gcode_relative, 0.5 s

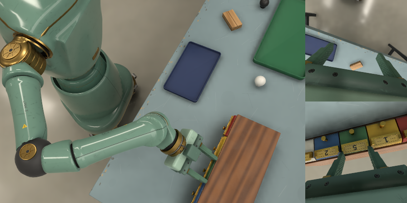R 732 -333 84, 76 -10 -64, 13 99 0, 59. L 456 204 207, 0 0 -100, 0 100 0, 110. Base. Camera 700 -480 844, -22 34 -91, 93 36 -9

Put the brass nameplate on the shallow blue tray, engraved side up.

T1 G91 G1 X-1.1 Y0.6 Z20.3 A0.0 B0.0 C0.0 S54.3
